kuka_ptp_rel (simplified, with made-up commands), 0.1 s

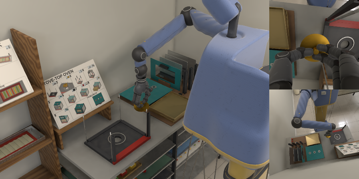R joints 88 27 -110 111 -72 -9 81, 643 -63 180, 0 -1 -100, -3 100 -1, 0, tips 0 -13 158, 15 16 160, -15 4 159. Torso joints 903. Base. Camera -581 1253 1440, 59 -60 -54, -72 -69 -2

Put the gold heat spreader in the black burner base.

PTP_REL {A1 -0.67, A2 -3.00, A3 0.21, A4 -2.25, A5 0.02, A6 0.10, A7 0.87}
GRIP(0.0)
